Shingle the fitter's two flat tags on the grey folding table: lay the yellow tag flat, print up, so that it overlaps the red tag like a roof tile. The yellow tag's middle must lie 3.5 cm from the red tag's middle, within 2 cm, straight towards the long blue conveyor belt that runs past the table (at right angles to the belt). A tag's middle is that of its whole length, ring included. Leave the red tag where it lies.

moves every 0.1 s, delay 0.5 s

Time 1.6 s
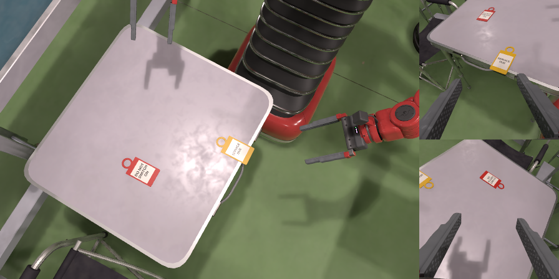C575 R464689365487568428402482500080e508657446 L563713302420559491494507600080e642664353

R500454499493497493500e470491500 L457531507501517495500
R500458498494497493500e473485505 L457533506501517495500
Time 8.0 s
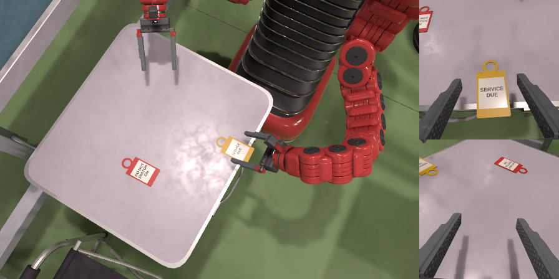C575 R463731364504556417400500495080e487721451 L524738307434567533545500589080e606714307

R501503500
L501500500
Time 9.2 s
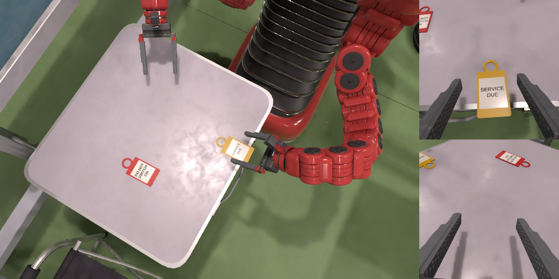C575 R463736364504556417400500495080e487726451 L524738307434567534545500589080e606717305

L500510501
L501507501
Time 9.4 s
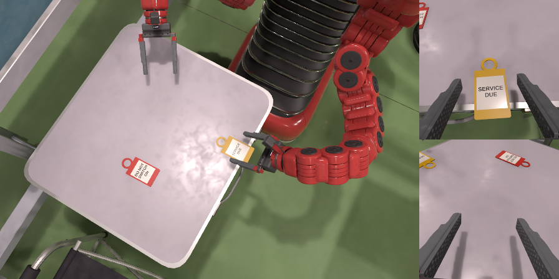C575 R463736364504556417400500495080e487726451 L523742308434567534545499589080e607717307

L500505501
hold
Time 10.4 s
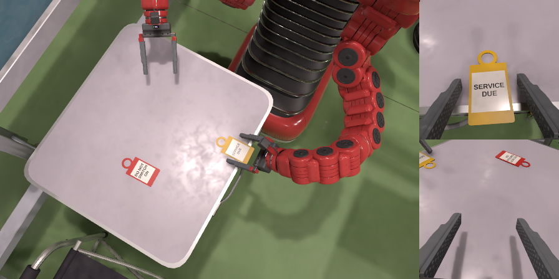C575 R463736364504556417400500495080e487727451 L521751309433566534546500589076e607721310

L501495500
L501488500
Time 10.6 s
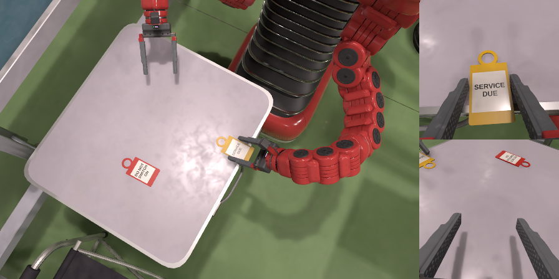C575 R463736364504556417400500495080e487727451 L521751309433566534546500589059e607721310

L501482501
L501481501
L501484501
L500489501
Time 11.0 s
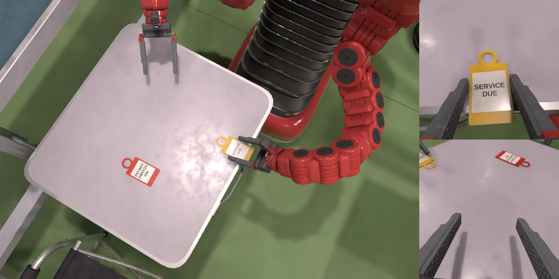C575 R463736364504556417400500495080e487727451 L521751309433566534546500589059e607721310

hold
L500498500
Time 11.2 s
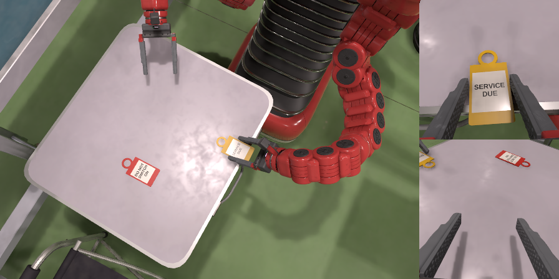C575 R463736364504556418400500495080e487727451 L521750309434567534545500589059e607720310

hold
hold
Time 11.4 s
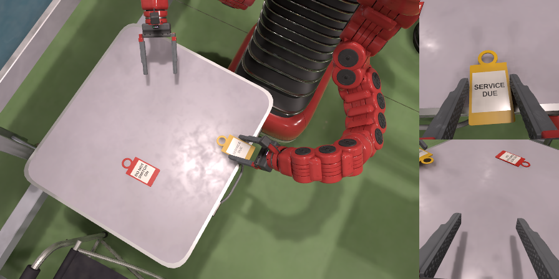C575 R463736364504556417400500495080e487727451 L522746309434567534545500589059e607718309

L490498499
L478497497500499500500
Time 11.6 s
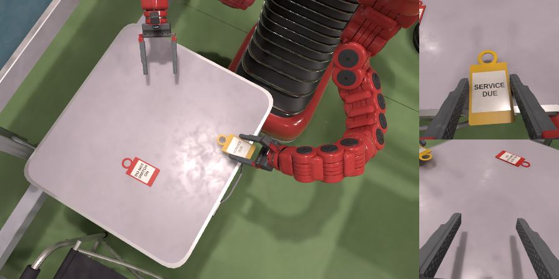C575 R463736364504556417400500495080e487727451 L522744309434567534546500589059e607717308

L462496495500497500500
L452496493499495500500
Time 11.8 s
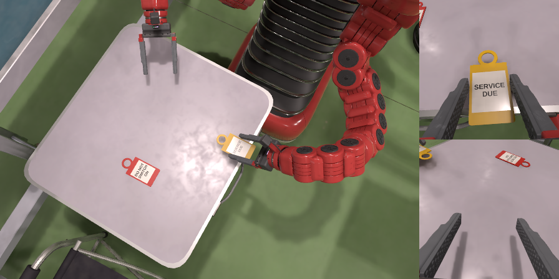C575 R463736364504556417400500495080e487727451 L521744309434567534546500589059e607716308

L446496492499495500500
L444496492498495500500
L444497492499495500500
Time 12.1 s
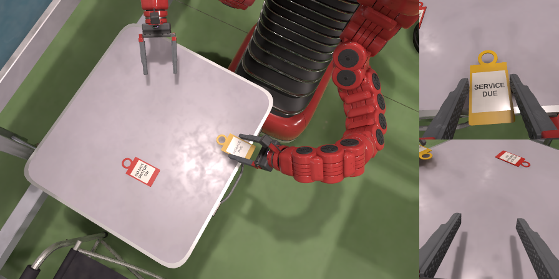C575 R463736364504556417400500495080e487727451 L521744309434567534546500589059e606716308

L444498491498494500500
L444498491498494501500
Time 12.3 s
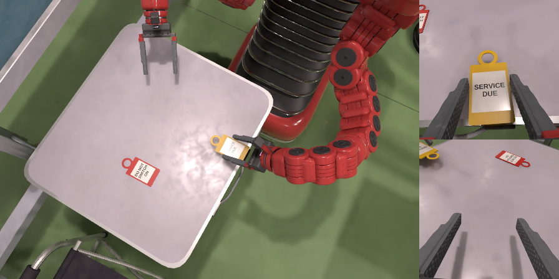C575 R463736364504556417400500495080e487727451 L515743308434567534545499589059e600716307

L445500491498494501500
L444501491499494501500
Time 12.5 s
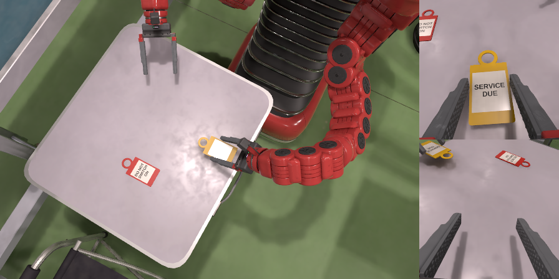C575 R463736364504556418400500495080e487726451 L505743306433567533543499590059e591715306

L444503491498494500500
L444504491498494500500
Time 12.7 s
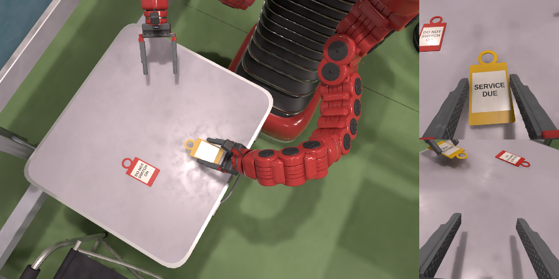C575 R463736364504556418400500495080e487726451 L495743305432567531541499591059e581714306

L445505491498494500500
L446505490498494500500
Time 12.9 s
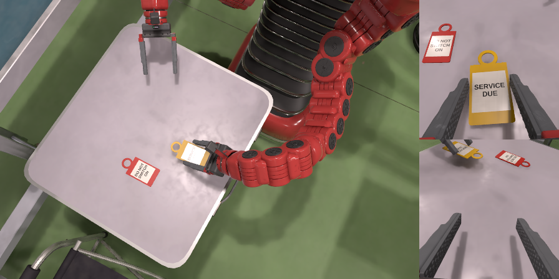C575 R463736364504556418400500495080e487726451 L484742303432567529538499592059e571713307

L447505491498494500500e449471508
L456504494498495500500
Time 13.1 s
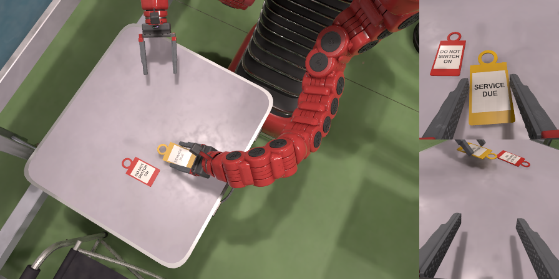C575 R463736364504556418400500495080e487726451 L474743301431566528536498593059e561711309

L469502495
L484500497
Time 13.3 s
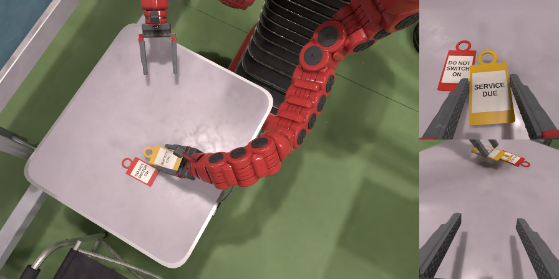C575 R463736364504556418400500495080e487726451 L464744299430567526534498594059e550708312

hold
L500498498
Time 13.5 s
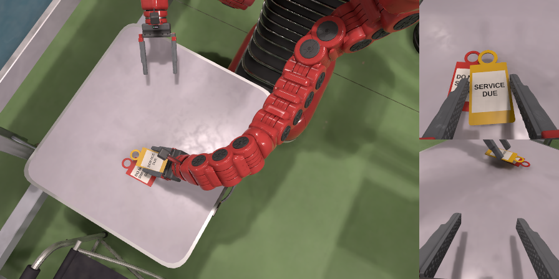C575 R463736364504556417400500495080e487726451 L454745297429566524531498595059e539703314

hold
hold
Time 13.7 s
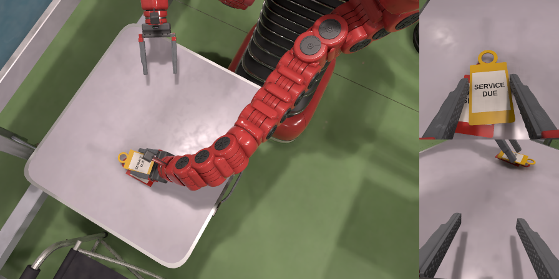C575 R463736364504556417400500495080e487726451 L445747296429567522528498596059e531697314

L501503500500499500500
L501508499
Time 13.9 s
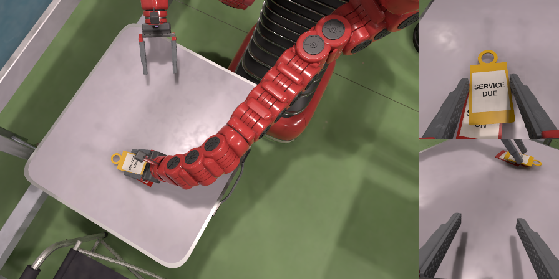C575 R463736364504556417400500495080e487726451 L441747296428567521527499596059e528693313

L501509499
L502506499
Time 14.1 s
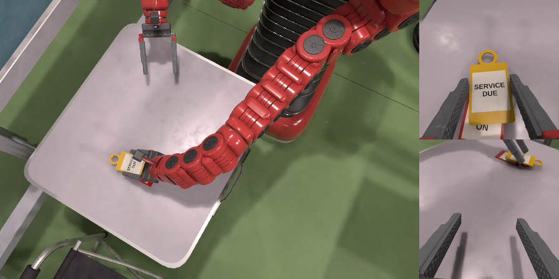C575 R463736364504556417400500495080e487726451 L440747296428567520527500596059e527693314

hold
hold
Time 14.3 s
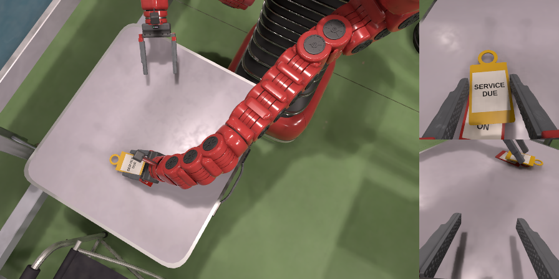C575 R463736364504556417400500495080e487726451 L440747295428567520527500596059e527692313

L501498501
hold
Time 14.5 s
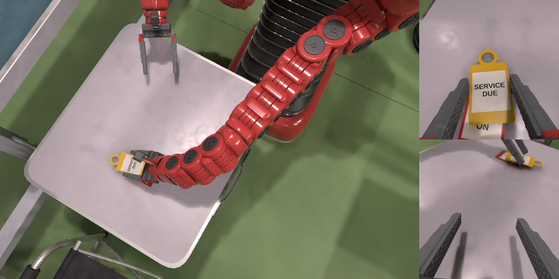C575 R463736364504556417400500495080e487726451 L440749295428567519526500597059e527693313

hold
hold
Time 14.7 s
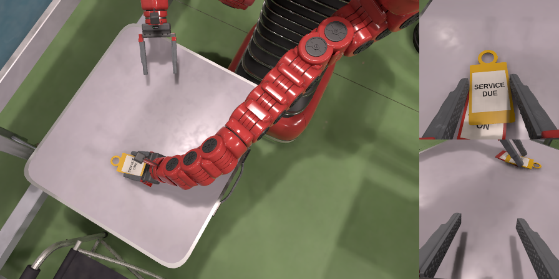C575 R463736364504556417400500495080e487726451 L440750295428567519526500597059e527693313

hold
hold
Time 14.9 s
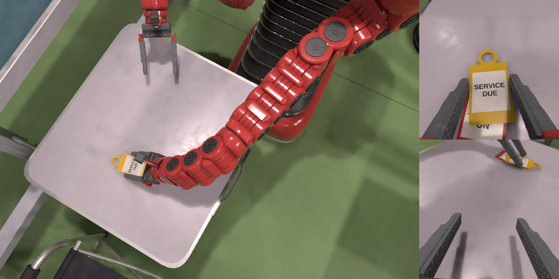C575 R463736364504556417400500495080e487726451 L440750295428567519526500597059e527694313

L502498501
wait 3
L501498501500500500521
hold
hold
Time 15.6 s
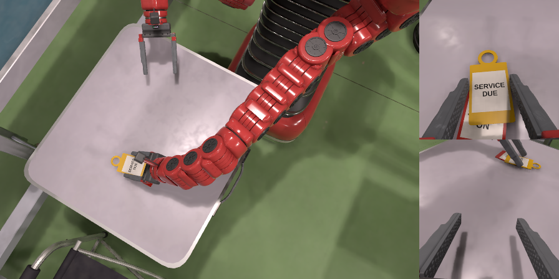C575 R463736364504556417400500495080e487726451 L440750295428567519526500597059e527694313

hold
L501498500
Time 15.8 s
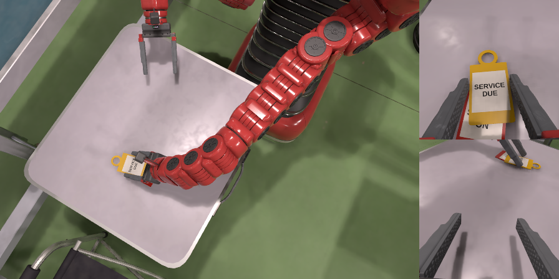C575 R463736364504556417400500495080e487726451 L441750295428567519526500597059e528694313

L502492500
L504483499
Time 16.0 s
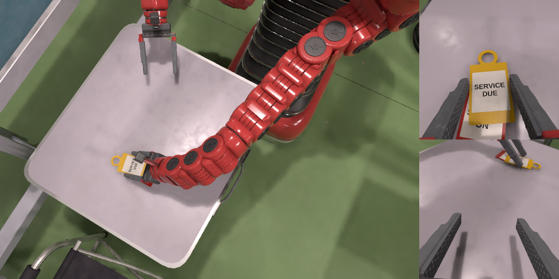C575 R463736364504556417400500495080e487726451 L441750295428567519526500597063e527694313

L509469499
L515457497
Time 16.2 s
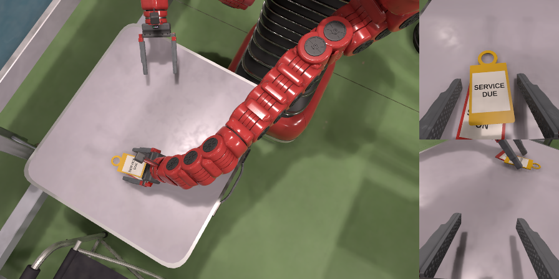C575 R463736364504556417400500495080e487726451 L441750295428567519526500597080e527694313

L520451496e513487501
L522454495e515484498
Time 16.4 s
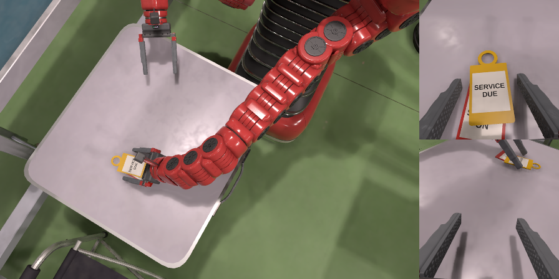C575 R463736364504556417400500495080e487726451 L440750295428567519526500597080e527694313

L517470497e509487497
L509485498
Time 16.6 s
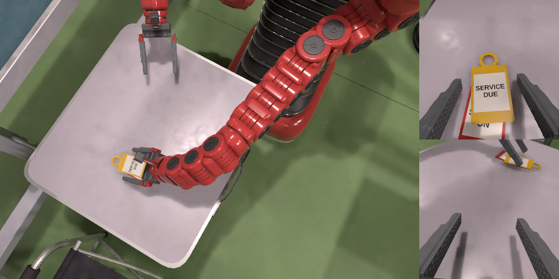C575 R463736364504556417400500495080e487726451 L441747295428567519526500597080e528693313

hold
hold
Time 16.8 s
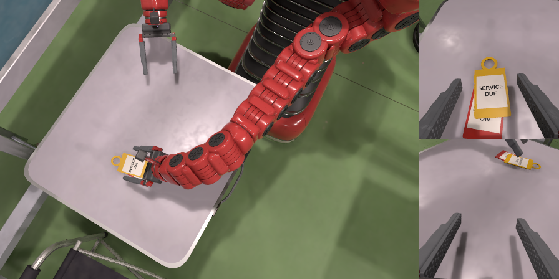C575 R463736364504556417400500495080e487726451 L444739294428567519525500597080e530693315

hold
hold
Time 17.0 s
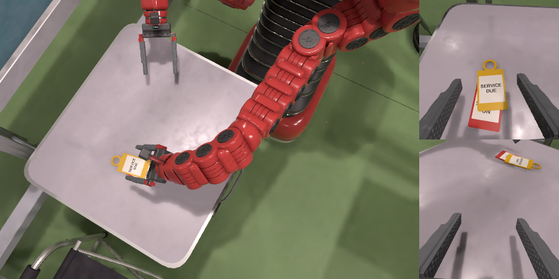C575 R463736364504556417400500495080e487727451 L448731293428567518525501597080e532691315

hold
hold
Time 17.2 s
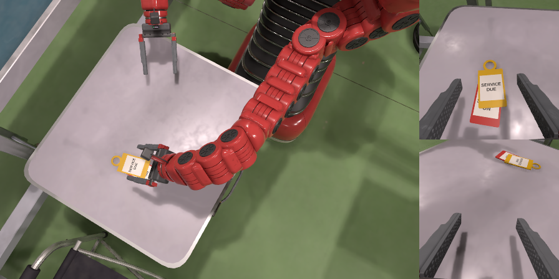C575 R463736364504556417400500495080e487727451 L449729293428567519526500597080e534689314

hold
hold
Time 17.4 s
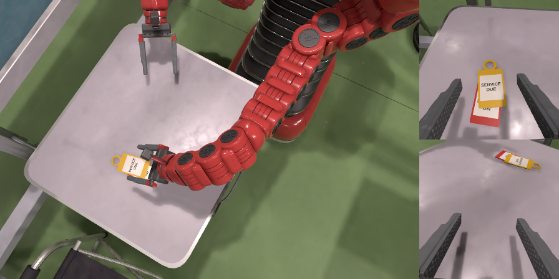C575 R463736364504556417400500495080e487727451 L449729293428567519526500597080e534689314

L501498501
hold
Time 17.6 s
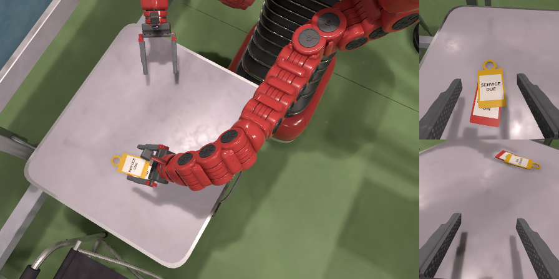C575 R463736364504556417400500495080e487726451 L449729293428567519526500597080e534689314

hold
hold
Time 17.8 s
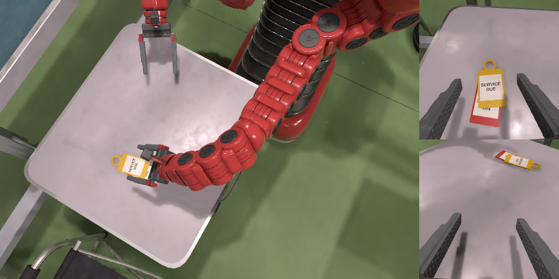C575 R463736364504556417400500495080e487726451 L449729293428567519526500597080e534689314

hold
hold
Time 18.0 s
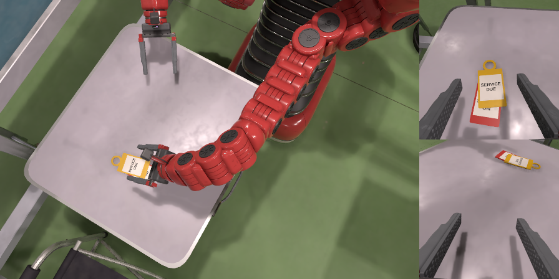C575 R463736364504556417400500495080e487726451 L449729293428567519526500597080e534689314

done
